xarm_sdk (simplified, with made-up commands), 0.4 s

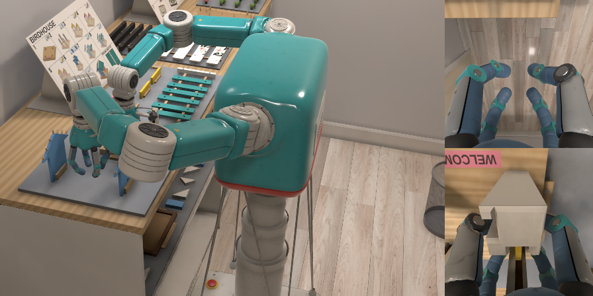R 438 25 59, 1 0 -100, 71 71 1, 24, tips 0 -19 122, 19 0 123, 0 19 123, -18 0 123. L 379 365 215, 0 0 -100, -71 -70 0, 32, tips 0 23 123, 22 0 123, 0 -22 123, -23 0 123. Base. Camera -193 1414 1083, 19 -80 -57, -97 -26 4
right.set_servo_cartesian([438.5, 24.7, 59.1, 179.6, 0.0, 135.0])
right.set_gripper_position(160)
right.move_thumb(0.0, -18.6, 122.4)
right.move_index(18.5, 0.0, 122.7)
right.move_middle(0.0, 18.5, 123.0)
right.move_ring(-18.2, 0.0, 122.6)
left.set_servo_cartesian([379.5, 365.5, 214.5, 179.9, 0.2, -45.2])
left.set_gripper_position(217)
left.move_thumb(0.0, 23.2, 123.4)
left.move_index(22.0, 0.0, 122.7)
left.move_middle(0.0, -22.4, 123.2)
left.move_ring(-23.1, 0.0, 123.4)
base.move(0.0, 0.0, 0.0)

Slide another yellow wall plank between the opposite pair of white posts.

right.set_servo_cartesian([437.7, 24.6, 100.5, 179.6, 0.0, 135.0])
right.set_gripper_position(197)
right.move_thumb(0.0, -21.6, 122.4)
right.move_index(21.4, 0.0, 122.7)
right.move_middle(0.0, 21.5, 123.0)
right.move_ring(-22.1, 0.0, 122.6)
left.move_thumb(0.0, 23.6, 123.5)
left.move_index(21.5, 0.0, 122.4)
left.move_middle(0.0, -22.6, 122.9)
left.move_ring(-23.6, 0.0, 123.8)
